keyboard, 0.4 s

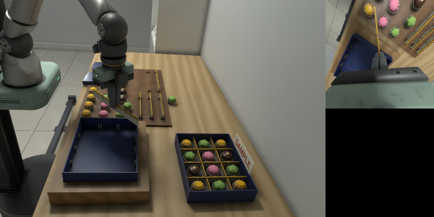R -113 407 670, 0 100 0, 70 0 72, 2. Base. Camera 528, 4 52 85, 100 -8 0

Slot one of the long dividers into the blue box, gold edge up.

> a12 s51 e16 x2
